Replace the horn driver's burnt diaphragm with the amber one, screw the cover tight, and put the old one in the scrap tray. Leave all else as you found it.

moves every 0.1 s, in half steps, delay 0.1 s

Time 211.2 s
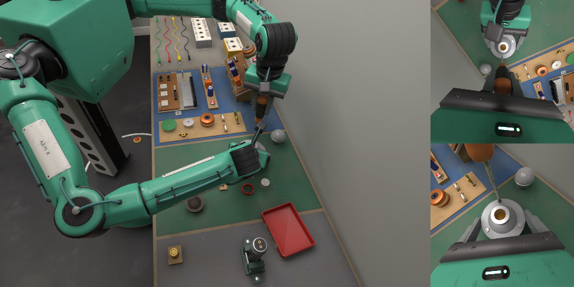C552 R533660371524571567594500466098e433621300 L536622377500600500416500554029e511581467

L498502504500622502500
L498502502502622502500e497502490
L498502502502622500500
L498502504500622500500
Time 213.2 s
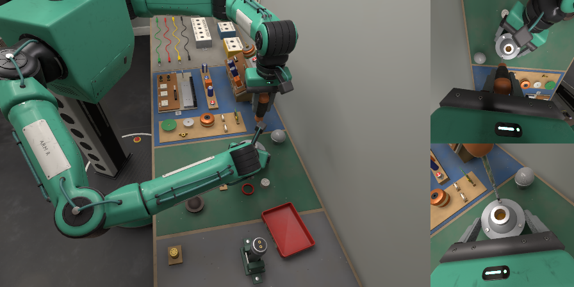C552 R533660371523571567594500467098e433621300 L536621377500600500404500472029e511580467

L498498504500382500500
L498496504500382500500
L498498502500382500500e498502494
L498498502500382498500
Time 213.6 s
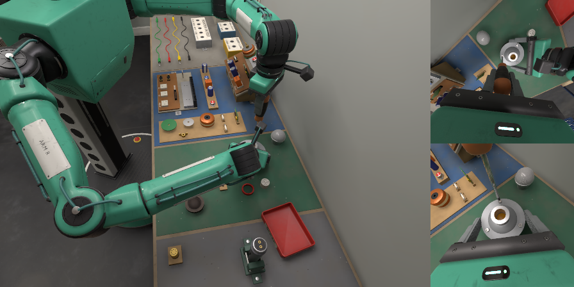C552 R533660371523571567594500467098e433621300 L536621378500600500450500413029e511580467

L498498504500382498500e498496498
L498498504498384498500
L500496504498382498500
L498498502498382500500e499500492
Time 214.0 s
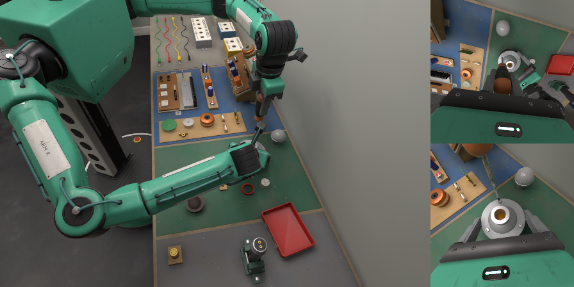C552 R533660371523571567594500467098e433621300 L536621378500600500533500406029e511579467

L498498502500390500500
L498496502500430500500
L498496504500474498500
L498498504
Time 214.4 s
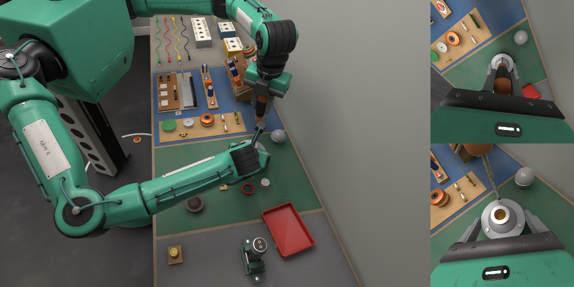C552 R533660371523571567594500467098e433621300 L536621377500600500588500453029e511579467

L498498504500500500500
hold
L496502502
L496506502
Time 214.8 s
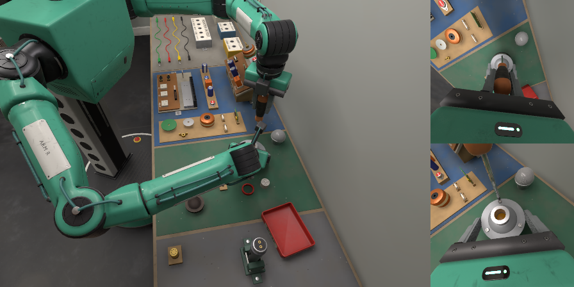C552 R533660371523571567594500467098e433621300 L536621378500600501588500453029e511579467

L498508502
L498506502498508500500
L498504504500548502500
L498502504500594502500e500504494
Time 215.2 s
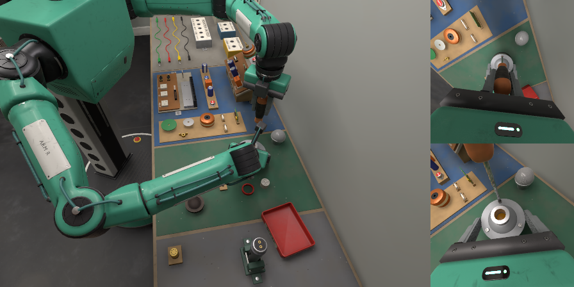C552 R533660371523571567594500467098e433621300 L536622377500600500587500451029e511580467

L498502502500616502500
L498502504500622502500
L498502504500622502500e498502498
L498502504500622502500
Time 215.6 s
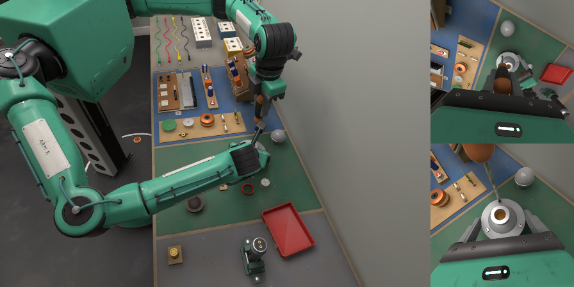C552 R533660371523571567594500467098e433621300 L536622377501600500519500402029e511580467

L498502502500622502500
L498502502500622502500e500508494
L498502502500622502500
L498502504500622502500e500504494
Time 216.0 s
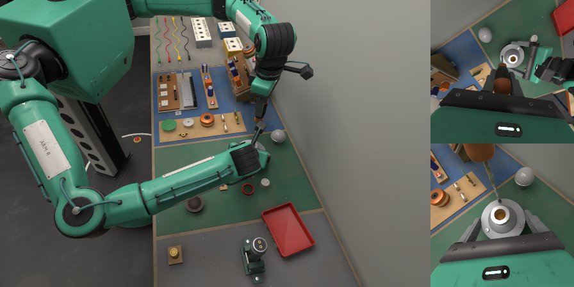C552 R533660371523571567594500466098e433621300 L536622377500600500436500423029e511581467

L498502504500622502500
L498502504500622502500
L498502502500622502500e498500496
L498502502500622502500
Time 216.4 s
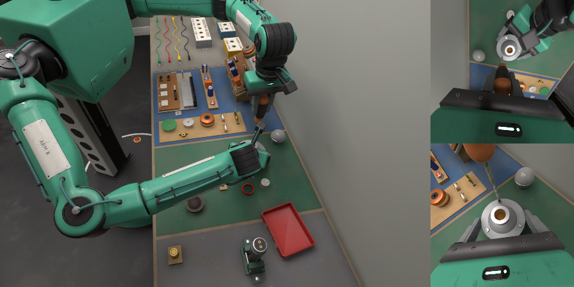C552 R533660371523571567594500467098e433621300 L536622378500600500400500491029e512582467

L498502502500622502500
L498502502500622502500
L498502504500622502500e500506494
L498502504500622500500
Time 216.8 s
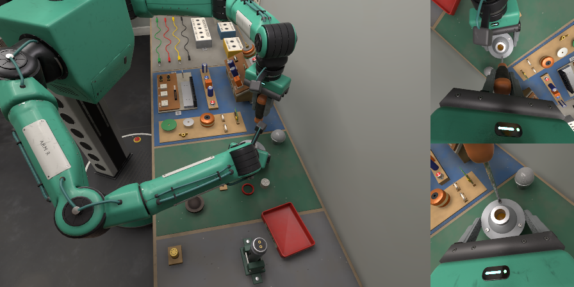C552 R533660371523571567594500466098e433621300 L536622377500600500430500571029e511582467

L498502504500620500500e500504496
L498502504500622502500
L498502504500622502500e500504494
L498502502500612502500
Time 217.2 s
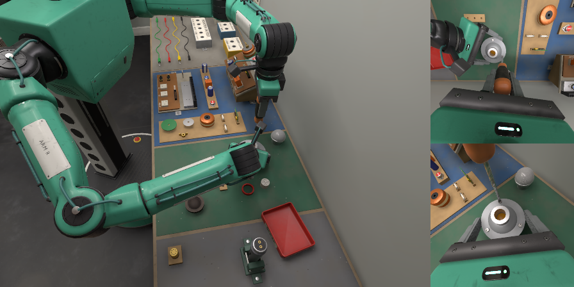C552 R533660371523571567594500466098e433621300 L536622377500600500522500597029e511582467

L498496502500558500500
L498488504500496500500
L498488504500440500500e498492494
L498492504498402500500e500492494
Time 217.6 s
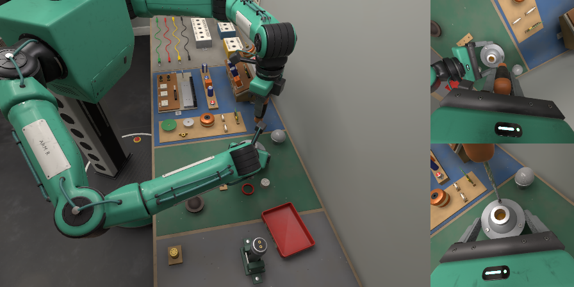C552 R533660371523571567594500466098e433621300 L536622377500600500552500586029e511582467

L498496502498386498500e500496494
L498496504500382498500
L498498504500382500500
L498498504500382500500e498500496
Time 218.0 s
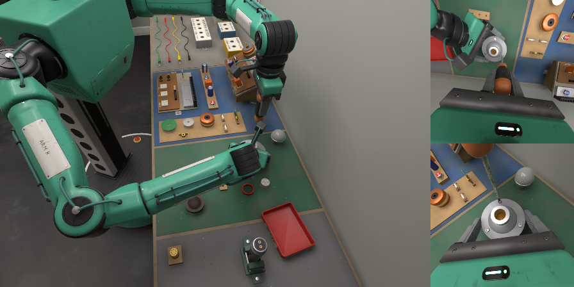C552 R533660371523571567594500467098e433621300 L536621377500600500477500597029e511581467

L498498502500382500500
L498496502500382498500
L498498504500382498500e499498492
L498498504500382500500
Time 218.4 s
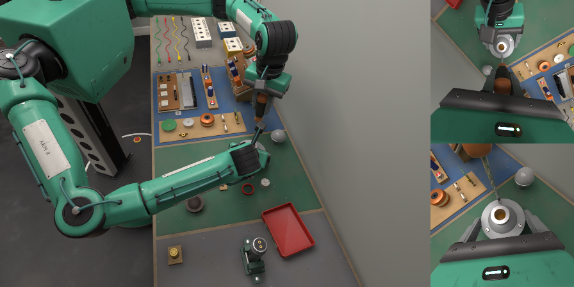C552 R533660371523571567594500467098e433621300 L536621377500600500407500536029e511580467

L498496504500382500500
L498498502500382500500e498502494
L498498502500382498500
L498498504500382498500e498496498
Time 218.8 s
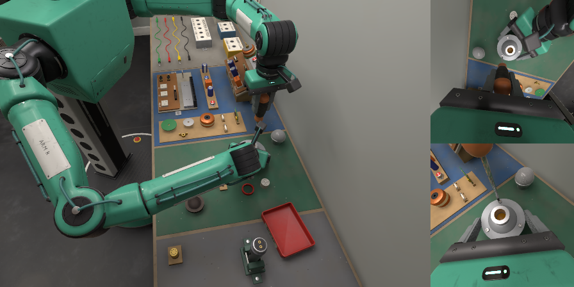C552 R533660371523571567594500467098e433621300 L536621377500600500412500452029e511580467

L498498504498382498500
L500496504498382498500
L498498502498382500500e500500494
L498498502500382500500
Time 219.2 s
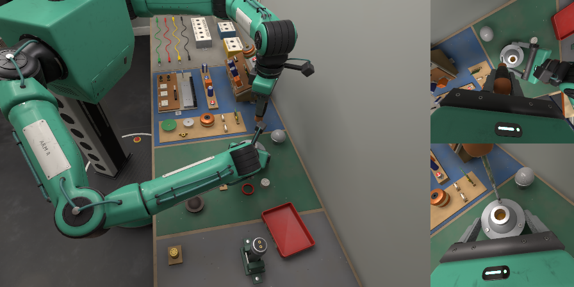C552 R533660371523571567594500467098e433621300 L536621378500600500470500405029e511580467

L498496502500382500500
L498498504500382498500e498496498
L498498504500382498500
L498496504498390498500
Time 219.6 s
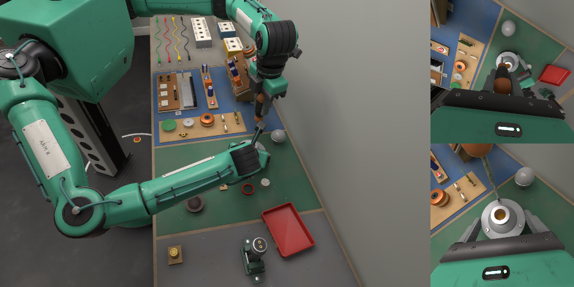C552 R533660371523571567594500467098e433621300 L536621377500600500553500415029e511579467

L498498502498430500500
L498498502500474500500
hold
hold
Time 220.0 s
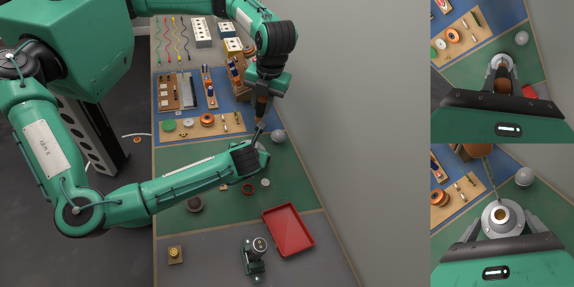C552 R533660371523571567594500467098e433621300 L536621377500600500588500453029e511579467

L500500504
L500504506
L500506506
L498506504500508500500
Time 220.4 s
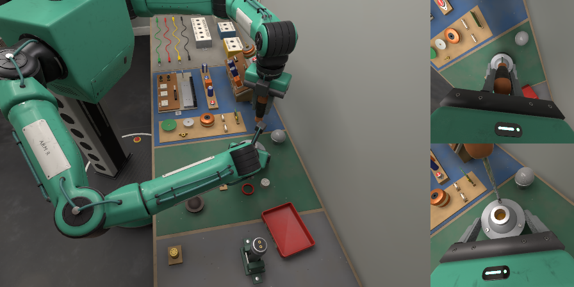C552 R533660371523571567594500467098e433621300 L536622378500600500588500453029e511580467

L498504502500548500500e498502498
L498502504500592500500
L498502504500616500500
L500502504500622502500e499506492
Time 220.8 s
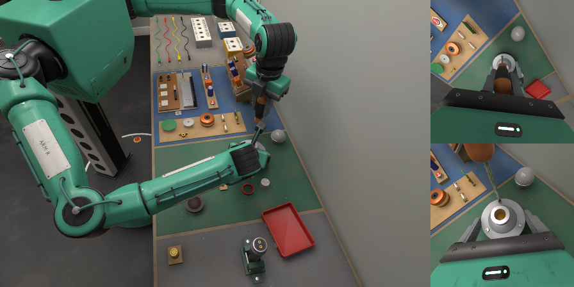C552 R533660371523571567594500466098e433621300 L536623378500600500568500426029e511580467

L500502504500622502500
L498502504500620500500
L498502504500622500500e499502492
L498502502502622502500
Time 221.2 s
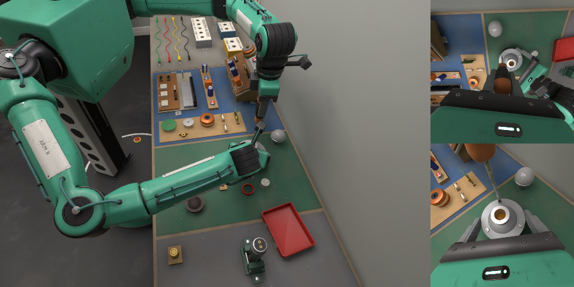C552 R533660371523571567594500466098e433621300 L536623378500600500486500401029e512581468

L498502502502622502500
L498502504500622500500e500504496
L498502504500620502500
L498502504500620502500
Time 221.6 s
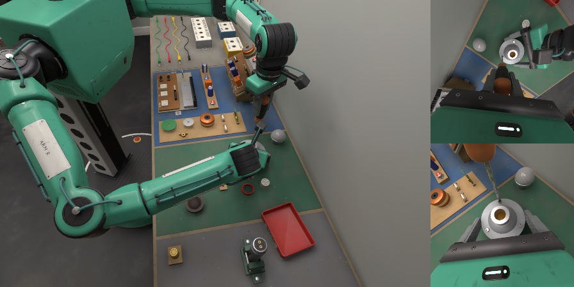C552 R533660371523571567594500466098e433621300 L536623377500600500414500449029e511581467

L498502504502622500500e498502494
L498502504502622500500
L498502504502622500500
L498502504502622502500e498504496
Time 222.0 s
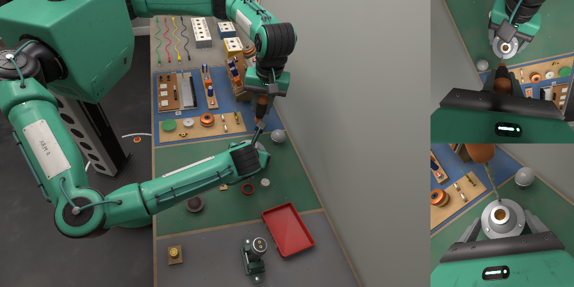C552 R533660371523571567594500466098e433622300 L536623377500600500411500545029e511581467

L500502504500620502500
L500502504500620500500
L498502504500622500500e499504492
L498502504502622500500
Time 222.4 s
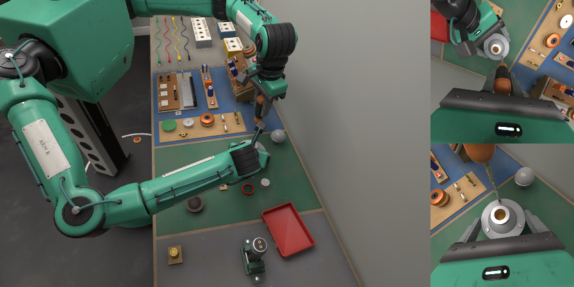C552 R533660371523571567594500466098e433621300 L536623378500600500467500595029e512582467

L498502504502622500500
L500500504500610500500e500504494
L500494504500558500500
L500488504500496500500
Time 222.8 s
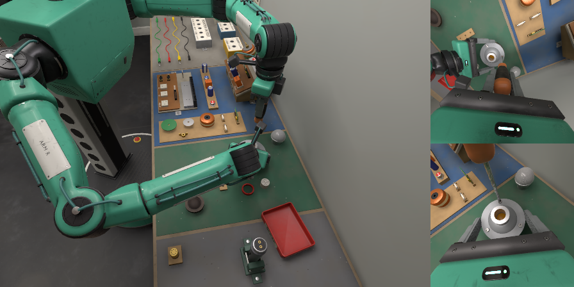C552 R533660371523571567594500466098e433621300 L536623378500600500556500583029e511582467

L498486504500438498500
L498492504500400498500e498492496
L498496504500386500500e498494496
L498496502500384500500
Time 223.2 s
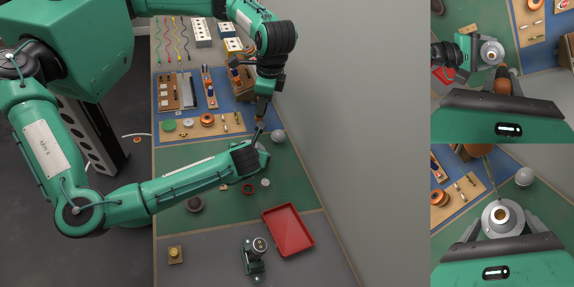C552 R533660371523571567594500466098e433621300 L536621378500600500509500600029e511580467

L498498502500382500500
L498498504500382498500e499500492
L498498504500382498500
L498498504500382498500e498498498
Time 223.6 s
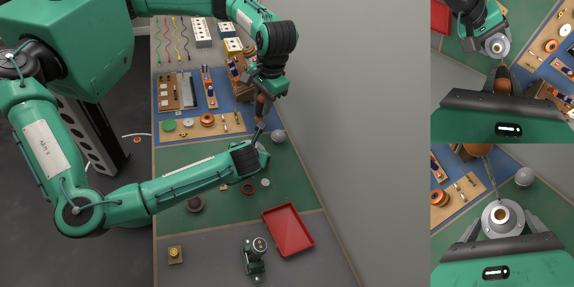C552 R533660371523571567594500466098e433621300 L536621378500600500438500579029e511581467

L498498502500382500500
L498496502500382500500e497500492
L498498502500382500500
L498498504500382498500e498498500
